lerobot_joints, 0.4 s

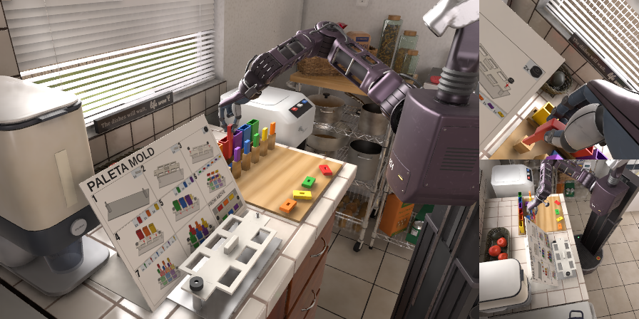R joints 127 51 -125 112 74 -70 87, 520 -217 220, -2 6 -100, 92 -40 -4, 7, tips 13 29 105, 20 47 106, 5 49 105, -9 36 47, -18 36 43. Torso joints 729. Base. Camera 473 739 643, 2 -88 -48, -100 -4 3
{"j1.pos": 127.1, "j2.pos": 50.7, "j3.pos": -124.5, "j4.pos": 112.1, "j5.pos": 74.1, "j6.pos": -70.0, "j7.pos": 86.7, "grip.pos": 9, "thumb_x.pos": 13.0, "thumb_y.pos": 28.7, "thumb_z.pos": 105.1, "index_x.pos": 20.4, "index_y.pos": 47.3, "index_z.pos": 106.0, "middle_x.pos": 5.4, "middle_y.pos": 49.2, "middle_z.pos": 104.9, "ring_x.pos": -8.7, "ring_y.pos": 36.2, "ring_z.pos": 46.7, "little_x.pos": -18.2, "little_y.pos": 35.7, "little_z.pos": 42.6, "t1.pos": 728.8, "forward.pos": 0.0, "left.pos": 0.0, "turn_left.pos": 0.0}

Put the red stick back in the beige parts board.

{"j1.pos": 123.0, "j2.pos": 49.2, "j3.pos": -128.5, "j4.pos": 112.0, "j5.pos": 65.2, "j6.pos": -72.1, "j7.pos": 101.6, "grip.pos": 0, "thumb_x.pos": 16.6, "thumb_y.pos": 47.5, "thumb_z.pos": 98.3, "index_x.pos": 17.6, "index_y.pos": 36.6, "index_z.pos": 102.2, "middle_x.pos": 4.5, "middle_y.pos": 42.6, "middle_z.pos": 102.0, "ring_x.pos": -8.8, "ring_y.pos": 36.4, "ring_z.pos": 46.3, "little_x.pos": -17.9, "little_y.pos": 35.7, "little_z.pos": 42.6, "t1.pos": 728.5, "forward.pos": 0.0, "left.pos": 0.1, "turn_left.pos": 0.0}
